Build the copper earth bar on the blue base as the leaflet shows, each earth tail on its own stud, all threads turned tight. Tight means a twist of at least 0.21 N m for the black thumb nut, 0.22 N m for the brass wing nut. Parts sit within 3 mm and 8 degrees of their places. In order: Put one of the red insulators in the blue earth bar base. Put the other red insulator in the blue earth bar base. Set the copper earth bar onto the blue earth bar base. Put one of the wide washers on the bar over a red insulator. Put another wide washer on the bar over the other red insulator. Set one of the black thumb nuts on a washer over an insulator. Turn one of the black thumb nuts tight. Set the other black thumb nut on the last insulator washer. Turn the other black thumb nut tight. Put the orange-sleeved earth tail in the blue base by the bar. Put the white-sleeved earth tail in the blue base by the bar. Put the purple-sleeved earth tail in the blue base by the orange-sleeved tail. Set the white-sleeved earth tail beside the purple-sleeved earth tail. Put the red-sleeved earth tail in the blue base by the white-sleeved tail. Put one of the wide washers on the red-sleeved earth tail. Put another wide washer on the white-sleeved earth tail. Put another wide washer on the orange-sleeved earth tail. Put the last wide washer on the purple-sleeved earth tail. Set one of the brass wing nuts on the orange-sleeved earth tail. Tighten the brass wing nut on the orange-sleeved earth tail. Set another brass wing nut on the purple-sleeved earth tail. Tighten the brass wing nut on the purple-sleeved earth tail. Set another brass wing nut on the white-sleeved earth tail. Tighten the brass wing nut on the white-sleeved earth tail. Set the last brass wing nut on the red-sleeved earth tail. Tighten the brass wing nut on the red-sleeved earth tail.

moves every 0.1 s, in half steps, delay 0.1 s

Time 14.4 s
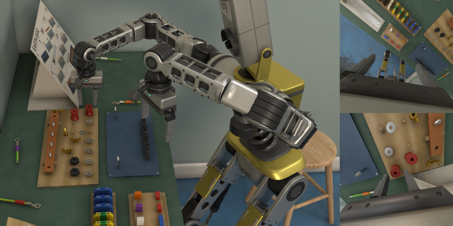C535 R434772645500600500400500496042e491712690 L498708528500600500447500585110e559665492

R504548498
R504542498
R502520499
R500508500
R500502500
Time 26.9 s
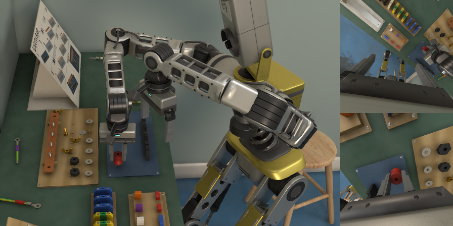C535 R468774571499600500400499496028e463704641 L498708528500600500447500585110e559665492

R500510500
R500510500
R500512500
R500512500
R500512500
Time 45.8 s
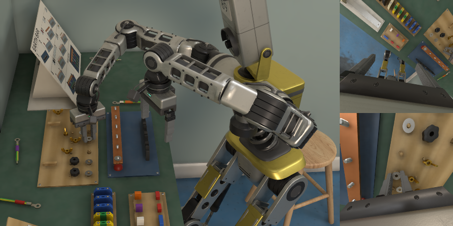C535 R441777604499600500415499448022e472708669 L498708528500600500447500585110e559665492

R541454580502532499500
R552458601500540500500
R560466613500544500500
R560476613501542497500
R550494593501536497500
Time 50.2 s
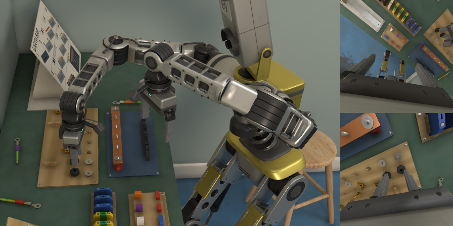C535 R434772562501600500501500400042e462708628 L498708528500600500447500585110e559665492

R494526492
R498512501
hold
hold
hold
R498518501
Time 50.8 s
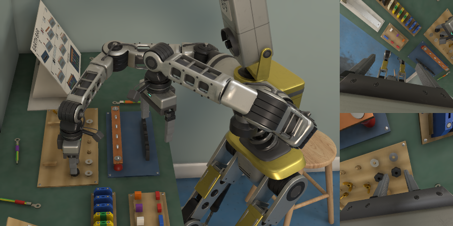C535 R434776561499600500504500400042e462709627 L498708528500600500447500585110e559665492

R498536501501500497500
R500534500
R500518500
hold
hold
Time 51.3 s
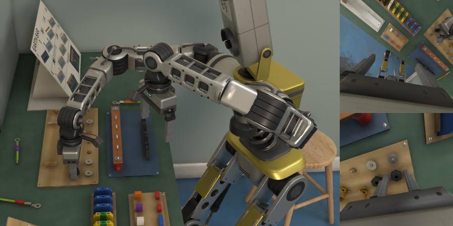C535 R433781561501600500504500400042e462712626 L498708528500600500447500585110e559665492

R500500500500500500460
hold
hold
hold
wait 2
R500486500
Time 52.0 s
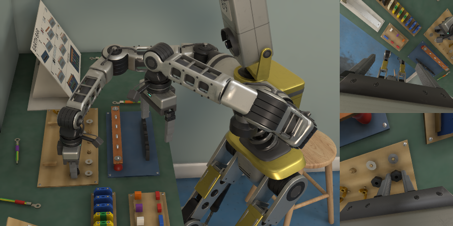C535 R433781561501600500504500400029e462712626 L498708528500600500447500585110e559665492

R504470503500498500500
R522458507500488500500
R544456510500474500500e501466531
R571454519500460500500e501466540
R591454526502452499500
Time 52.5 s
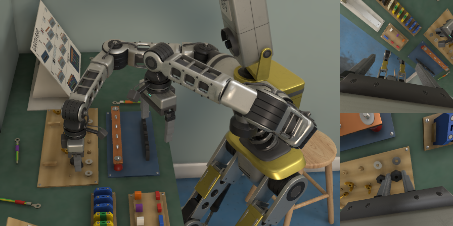C535 R438774563500600500514500401029e462708630 L498708528500600500447500585110e559665492

R602460529502450499500
R603468527501450497500
R587484523501456497500
R566500517499468498500
R534514509500482500500
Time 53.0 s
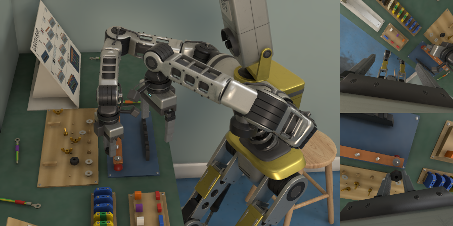C535 R465765570500600500557500418029e463703642 L498708528500600500447500585110e559665492

R513518502
R503512501
R500506500
hold
hold
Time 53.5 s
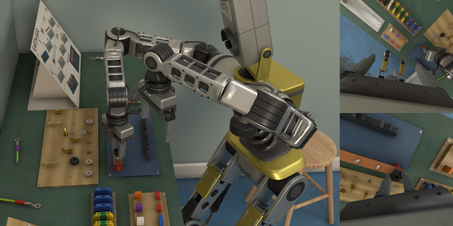C535 R468767571500600500561500421029e463704642 L498708528500600500447500585110e559665492

hold
R497502499
R496506500499500498500
R497510499
R500512500
R500508500
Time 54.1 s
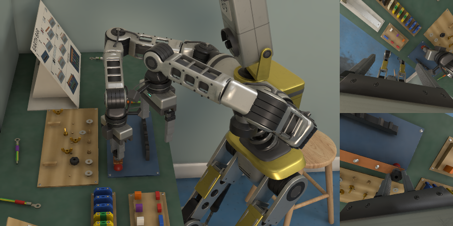C535 R467769571501600500561499421029e463705642 L498708528500600500447500585110e559665492

hold
hold
R498502501500544500500e501492497
R498502501500588500500
R498502501500608500500
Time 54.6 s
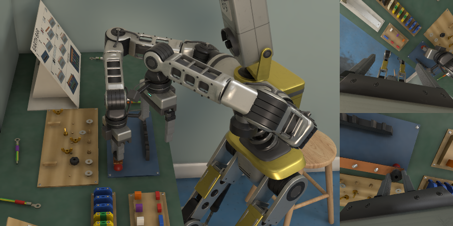C535 R467770571501600500534499406029e463704642 L498708528500600500447500585110e559665492

R498502501500608500500
R498502501500608500500
R498502501502608499500e500496500
R498502501502608499500
R498502501500602500513
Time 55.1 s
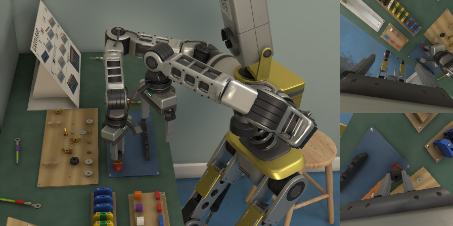C535 R467770571501600499447500415029e463704642 L498708528500600500447500585110e559665492

R498502501500564500500
R500502500502524499500
R502500499
R500500500
R488498502
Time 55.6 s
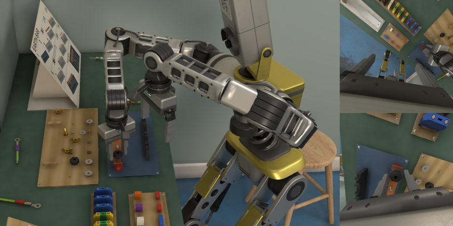C535 R467770571500600500419500441042e463704642 L498708528500600500447500585110e559665492

R479496500
R498496483e499488482
R515496465e497488465
R513496461
R500498466
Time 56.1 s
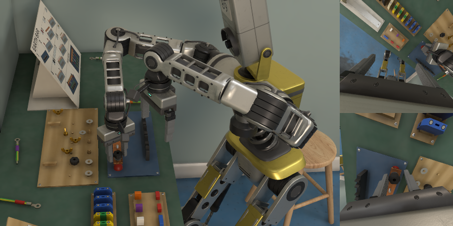C535 R468770567501600501419501441043e463703639 L498708528500600500447500585110e559665492

R479498468
R463498472
R461498487
R468500504
R465500528
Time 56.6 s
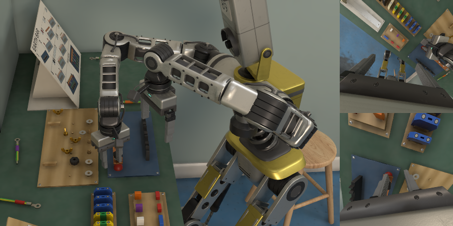C535 R462770561501600499419500442041e462703633 L498708528500600500447500585110e559665492

R463500549
R481500549
R500500534
R521500527
R535500527
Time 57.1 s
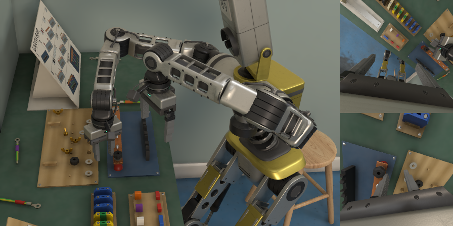C535 R458770571500600499419499442041e463704642 L497708528500600500447500585110e559665492

R535500515
R532500496
R537500471
R537500451
R521500450
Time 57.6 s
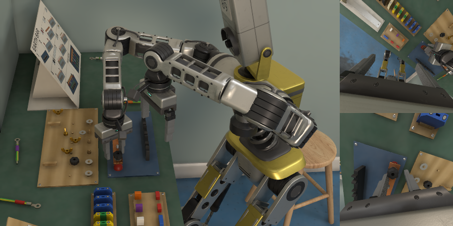C535 R467770569501600501419501441043e462704639 L498708528500600500447500585110e559665492

R501500463
R479498468
R463498474e500494475
R461500487
R468500504
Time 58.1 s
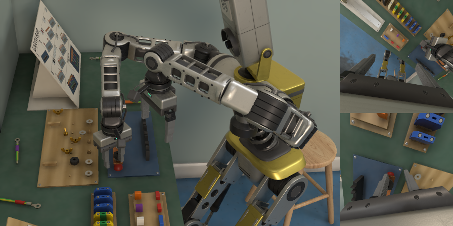C535 R463770561501600500419501442042e462703632 L498708528500600500447500585110e559665492

R465500528
R465500548
R480500547503498501500
R500500534
R521500527
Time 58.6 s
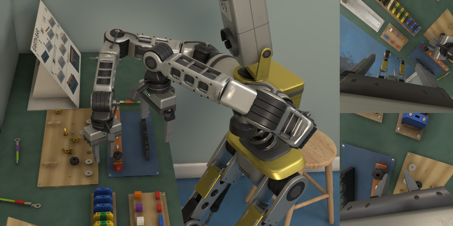C535 R456770568500600499419499442041e462704639 L497708528500600500447500585110e559665492

R534500525
R537500514
R535500497
R537500471
R536500449
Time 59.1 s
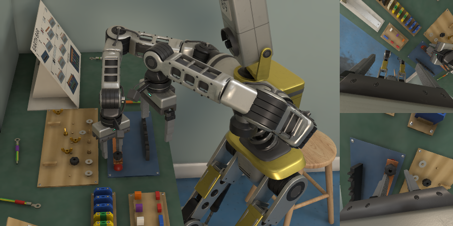C535 R464770573500600501419501441043e463704644 L498708528500600500447500585110e559665492

R521500450
R504500469
R495500507
R495500537
R494500535
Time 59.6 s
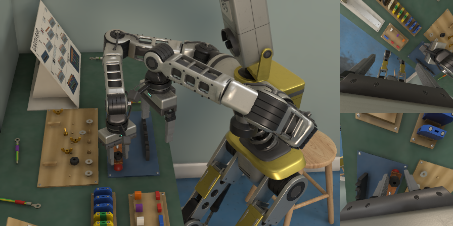C535 R468770569501600500419501441042e462704640 L498708528500600500447500585110e559665492

R499500514
hold
hold
R500500500500500500460
hold
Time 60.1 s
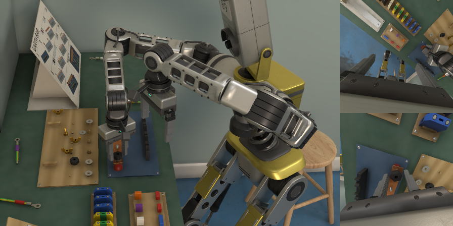C535 R467770571500600500419500441042e463704642 L498708528500600500447500585110e559665492

hold
hold
R500500500500504500500e501492497
R500500500500528500500
R500500500500554500500
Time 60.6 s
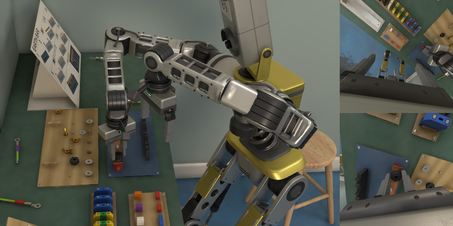C535 R467770571500600500417500444029e463703642 L498708528500600500447500585110e559665492

R500500500500578500500
R500500500500594500500
R500500500500604500500
R500500500500606500500e501492497
R500500500500606500500
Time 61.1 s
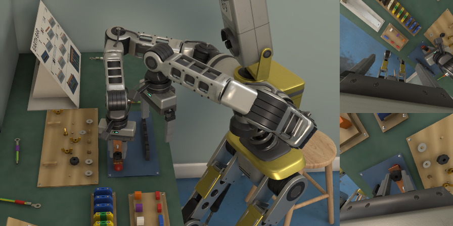C535 R468770571500600500405500530029e463703642 L498708528500600500447500585110e559665492

R499500498500608500500
R500502500500608500500
R500502500502608499500e501490497
R500502500502606499500
R498502501500600500500
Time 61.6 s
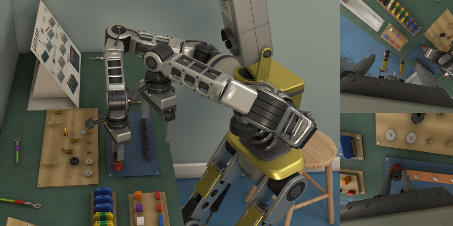C535 R468770571500600500473500596029e463701641 L498708528500600500447500585110e559665492

R498502501500586500500
R498502501500568500500
R500500500502542499500
hold
R500500500500504500500
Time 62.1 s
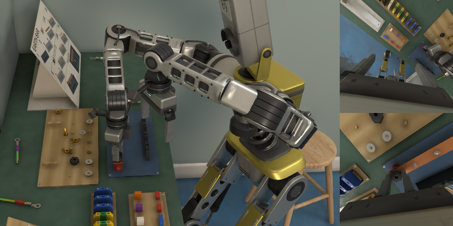C535 R467771571500600500521500598028e463701641 L498708528500600500447500585110e559665492

hold
R500500500500502500513
hold
hold
hold
hold
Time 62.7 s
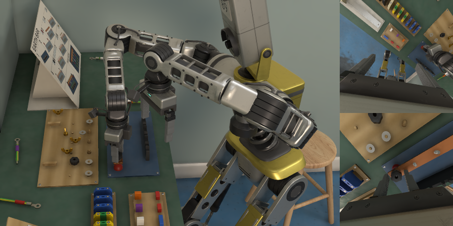C535 R467771571500600500522500597041e463701641 L498708528500600500447500585110e559665492

hold
R500482500
R496464500500496500500
R474464503500472500500
R446476506500444500500
R422492510500422500500
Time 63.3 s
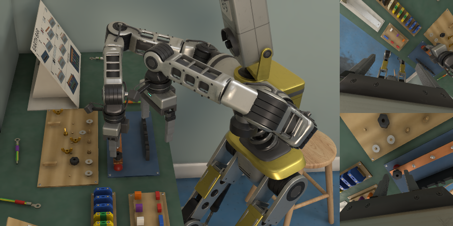C535 R462764571500600500502500600041e464699643 L498708528500600500447500585110e559665492

R406506512500410500500e499508503
R402518512500406500500
R404524511498404501500
R414532510498410501500
R432540509500422500500
